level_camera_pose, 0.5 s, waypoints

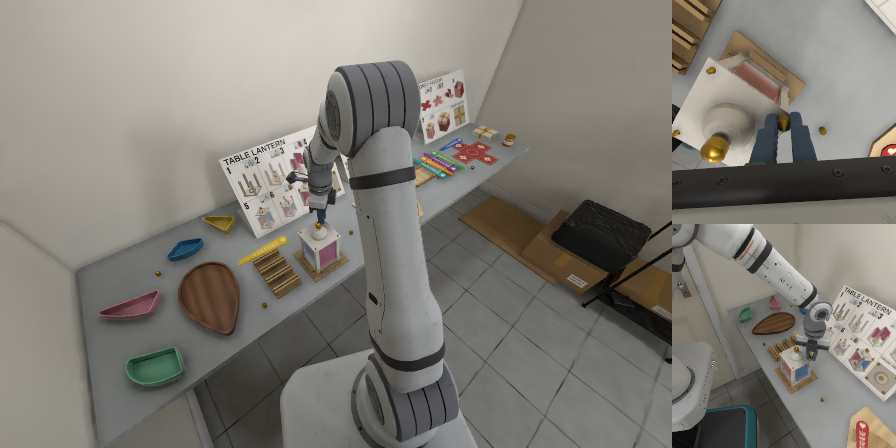R -45 597 583, 0 100 0, 16 0 99, 12. Base. Head -14 47. Camera 736, 0 73 68, 100 0 0
R489649396500600500516500599012 B500500500 E500500

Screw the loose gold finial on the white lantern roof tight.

R489649396500600500554500584000
